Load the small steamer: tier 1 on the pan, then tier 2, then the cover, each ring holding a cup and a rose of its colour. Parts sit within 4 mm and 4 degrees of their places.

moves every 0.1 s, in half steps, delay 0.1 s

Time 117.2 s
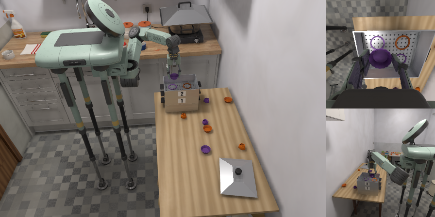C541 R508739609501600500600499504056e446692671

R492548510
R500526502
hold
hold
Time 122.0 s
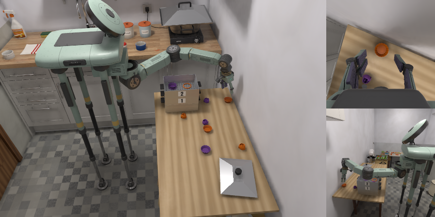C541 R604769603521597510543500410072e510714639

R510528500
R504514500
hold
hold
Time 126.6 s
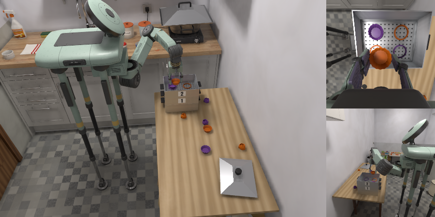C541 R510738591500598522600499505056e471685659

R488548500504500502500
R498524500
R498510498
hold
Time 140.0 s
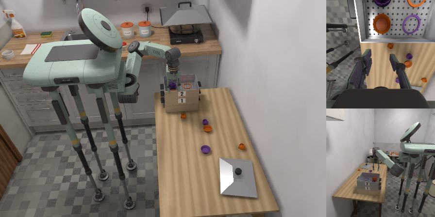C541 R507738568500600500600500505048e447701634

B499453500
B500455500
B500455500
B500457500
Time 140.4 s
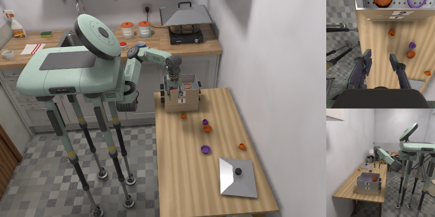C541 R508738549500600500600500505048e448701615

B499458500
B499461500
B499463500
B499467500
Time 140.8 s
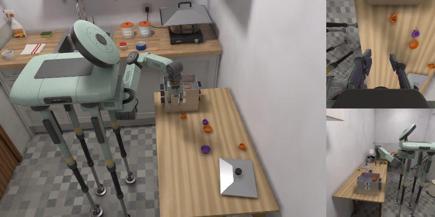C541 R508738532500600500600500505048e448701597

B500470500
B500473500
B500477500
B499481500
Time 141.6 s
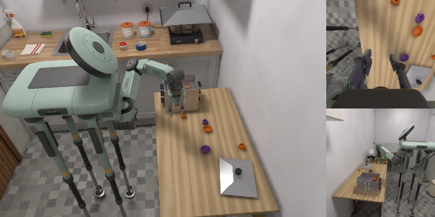C541 R509738515500600500600500505048e449701578

hold
hold
hold
hold
R518514489
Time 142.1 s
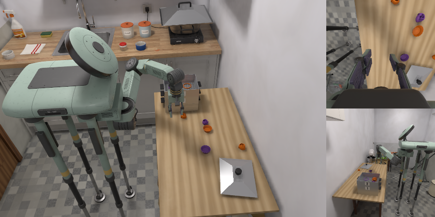C541 R509738514500600500600500505048e449701578

R539528477500500500509
R559542464
R569548460500500500518
R576552457
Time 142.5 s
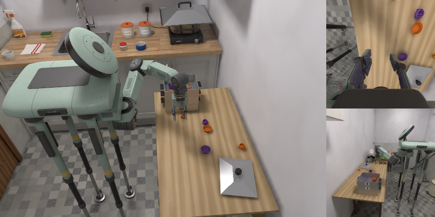C541 R516743510499600500600501505052e457701576

R580554455500500498513
R578554455
R578554453
R578556453
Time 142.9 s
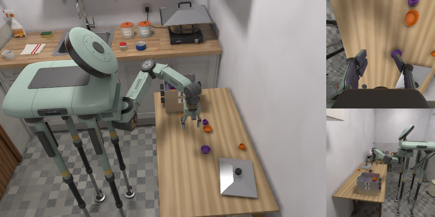C541 R531754501499600500600501505072e475702571

R576556457
R569560460
R557558466
R539552477
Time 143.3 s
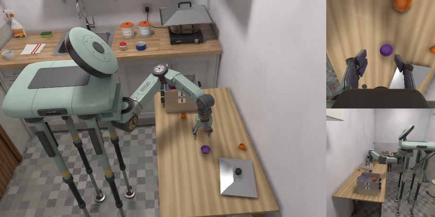C541 R546766492499600501600501505072e491706563

R520540489
R506524496
R502510500
hold
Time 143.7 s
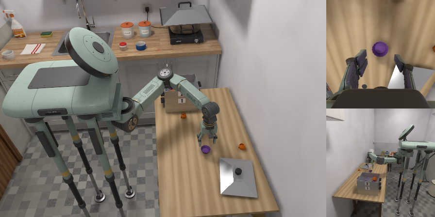C541 R552775489500600500600500505072e496710560

hold
R498520500
R496542502
R496560502
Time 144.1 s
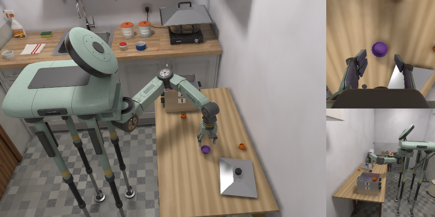C541 R552776489500600500600500505072e496711560

R498560502498500500497
R500550500
R500534500500500500494
R500516498
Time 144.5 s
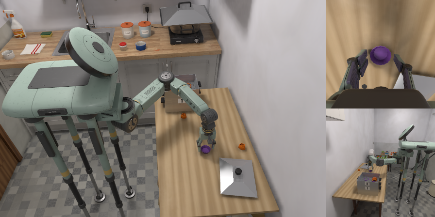C541 R551788490500600500600500505069e496717561

R500508500
hold
hold
R500500500500500500489
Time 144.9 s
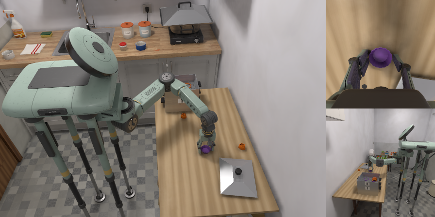C541 R551790489500600500600500505065e497718561

hold
hold
hold
hold
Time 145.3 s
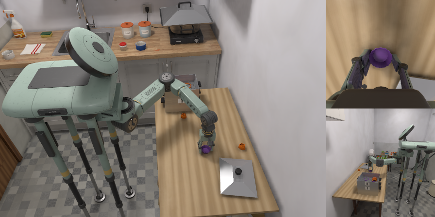C541 R551790489500600500600500505056e497718561

hold
R498474512
R497446526
R492428552
R487428576
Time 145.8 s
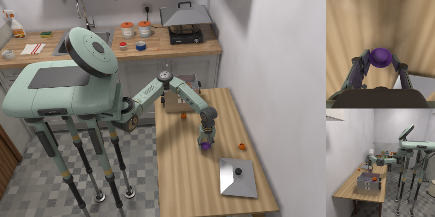C541 R551783493500600500600500505056e495715563

R485434592
R485436598
R483440599
R483442597
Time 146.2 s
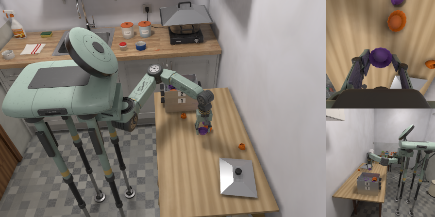C541 R548769512500600500600500505056e481709570

R485442602
R485440600
R485442600
R483442597
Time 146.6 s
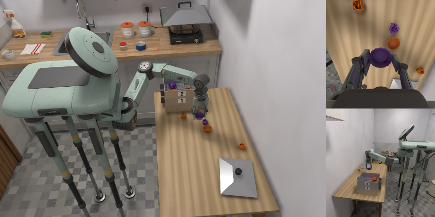C541 R544757532500600499600500505056e467706575

R483442599
R485442598
R485444598
R483448601
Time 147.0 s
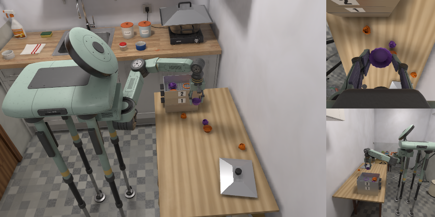C541 R541745553500600499600500505056e456703577

R482456603
R484462606
R484474608
R482492605
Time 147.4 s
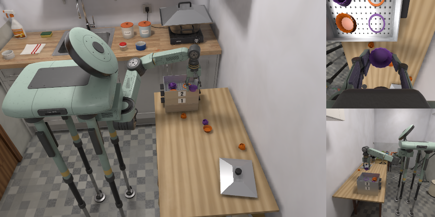C541 R537736574500600499600500505056e451701578

R485526588
R490554562e482506503
R497562532e486506504
R500548512e490508504
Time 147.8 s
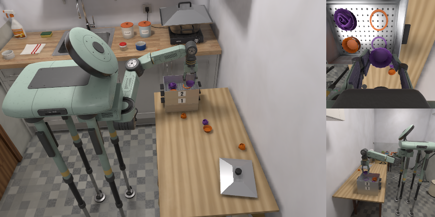C541 R534742590500600499600500505056e448702578

R500528500e494510504
R500512500
R500502500
hold
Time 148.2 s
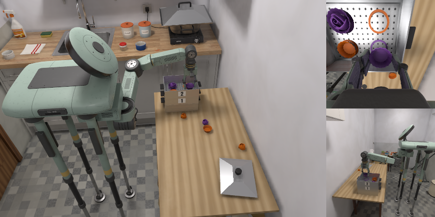C541 R534747591500600500600500505056e447704579

hold
R494522504
R490544508
R492554508
R496546502
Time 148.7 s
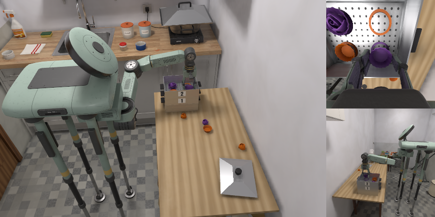C541 R533753592500600500600500505056e445706580

R500534500
R500522500
R500510500
R500504500500500500509
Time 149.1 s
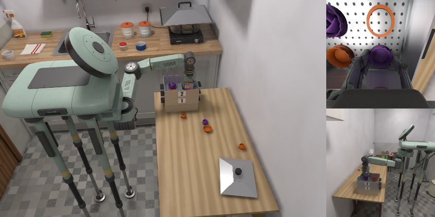C541 R533759592500600500600500505056e444710581

hold
R500500500
hold
hold
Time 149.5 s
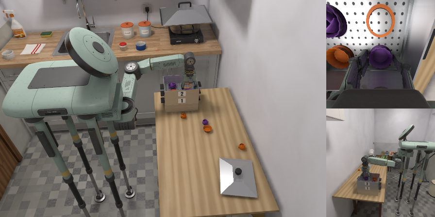C541 R533759592500600500600500505065e444710581

hold
R500472500
R500442500
R502412496
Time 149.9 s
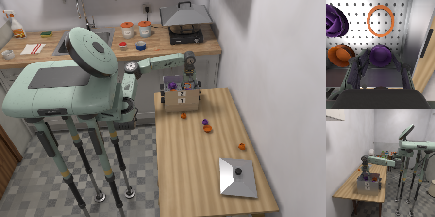C541 R533756592500600500600500505065e444709580

R504406488
R513416468
R522440449
R532478427
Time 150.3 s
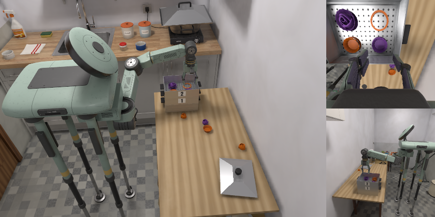C541 R535738588500600500600500505065e447700578

R539510411
R541534409
R539546409
R539554413
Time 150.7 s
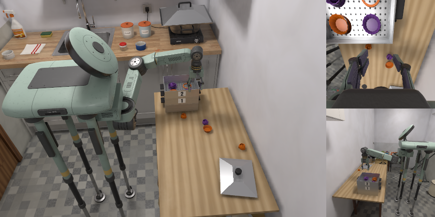C541 R543741570500600500600500505065e453698576

R537558413500500500507
R537560417
R535562419
R535564419
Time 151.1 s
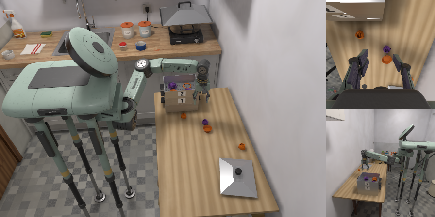C541 R550753553499600501600501505065e462702576

R535564421
R532568427
R528568435
R517560457
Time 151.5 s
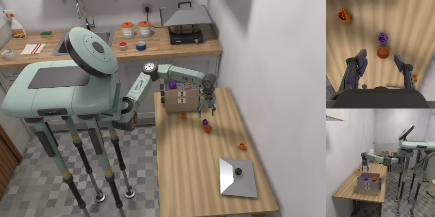C541 R557767537499600501600501505072e473707573

R509546476498500498500
R504526494
R502508498
hold
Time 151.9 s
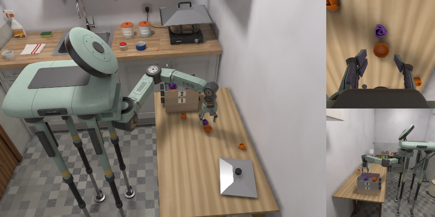C541 R559775533500600500600500505072e477711572

R500500500
hold
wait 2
R502520498
R504542496
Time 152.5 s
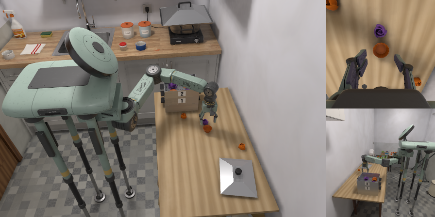C541 R559775533500600500600500505072e477711572

R504560498
R502564500500500500497
R500550500
R498534498500500500494
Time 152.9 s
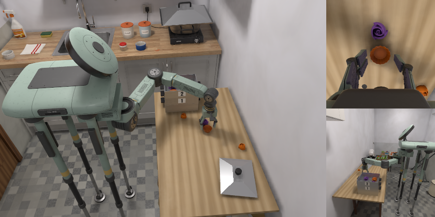C541 R560787532500600500600500505069e479717573

R500516500
R500508500
hold
R500502500500500500489
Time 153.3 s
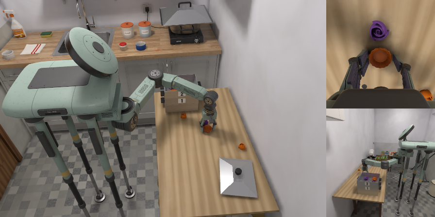C541 R560790532500600500600500505065e479719573

hold
R500500500
hold
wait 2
R500472502
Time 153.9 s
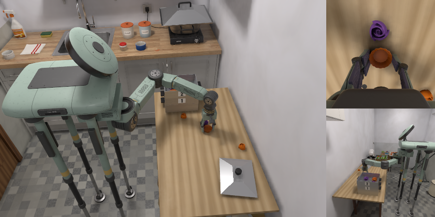C541 R560790532500600500600500505056e479719573

R498442504
R496416514
R491408526
R487406544
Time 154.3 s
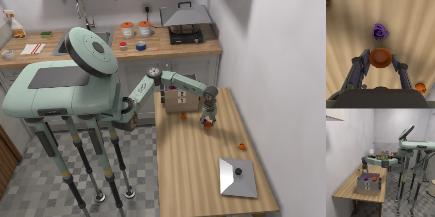C541 R559780533500600500600500505056e478714573

R480414557
R476418569
R476420571
R474420573
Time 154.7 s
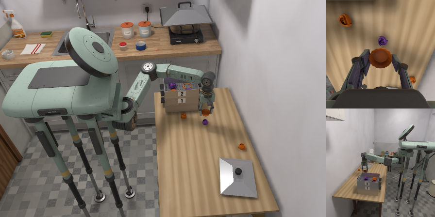C541 R555762544500600500600500505056e470706574

R476422573
R473426577
R473432579
R471440587
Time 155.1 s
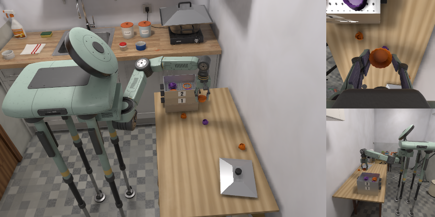C541 R550746559500600500600500505056e462700575

R469452591
R467466599
R464478603
R464486603
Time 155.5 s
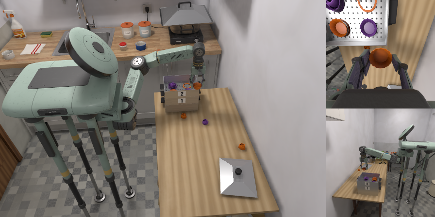C541 R544735578500600499600500505056e456697575

R465492601
R464504603
R467520601
R475544579
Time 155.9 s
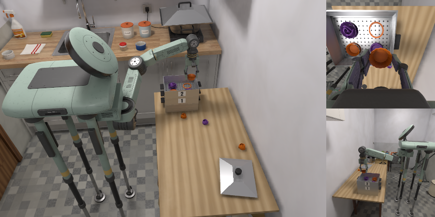C541 R536733600500600499600500505056e453698576

R482564553
R491566528
R496550510
R500526502
